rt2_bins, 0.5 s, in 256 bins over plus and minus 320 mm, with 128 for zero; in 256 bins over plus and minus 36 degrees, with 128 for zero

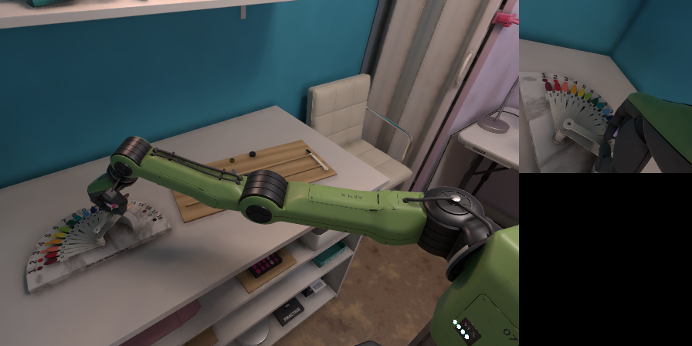R 698 -530 80, -2 0 -100, 80 -60 -1, 0, tips 18 35 107, 19 56 108, 7 43 71, -10 40 63. Base. Camera 522 72 659, -26 -73 -64, -95 30 4

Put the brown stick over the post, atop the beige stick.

0 128 127 127 128 128 128 255 128 128 128 128 128 128 128 128 128 128 128 128 128 128 128
